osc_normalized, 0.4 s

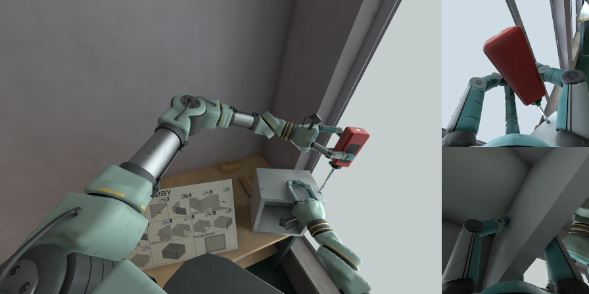R 555 -22 1056, 82 58 1, -1 -1 100, 7, tips 0 -17 144, 4 8 145, -5 8 143. L 576 -123 1244, -5 -100 -8, -100 4 7, 29, tips 0 38 145, 5 -14 141, -4 -15 140. Base. Head 28 36. Camera 103 41 1506, 71 38 -59, 47 -88 0

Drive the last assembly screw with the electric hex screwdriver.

[0.000, 0.000, 0.000, 0.000, 0.000, 0.000, 0.29, 0.000, 0.000, 0.000, 0.000, 0.000, 0.000, 0.000, 0.000, 0.000, 0.002, -0.003, -0.022, 0.000, 0.000, 0.000, 0.60, 0.000, 0.000, 0.000, 0.000, 0.000, 0.000, 0.000, 0.000, 0.000, 0.000, 0.000, 0.000, 0.000, 0.000]
